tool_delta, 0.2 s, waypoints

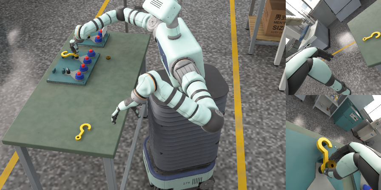R -455 1152 1730, 0 100 -1, -69 1 72, 21, tips 13 22 105, 18 54 105, 3 57 105. L -87 934 918, 0 100 0, 98 0 22, 81, tips 13 10 103, 18 -89 104, 3 -89 105. Base. Camera 2022, -1 66 75, 100 2 0

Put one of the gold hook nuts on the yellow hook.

R500501500500499527499t499500500i500501500m500501500 L500500500500500500500 B500500500
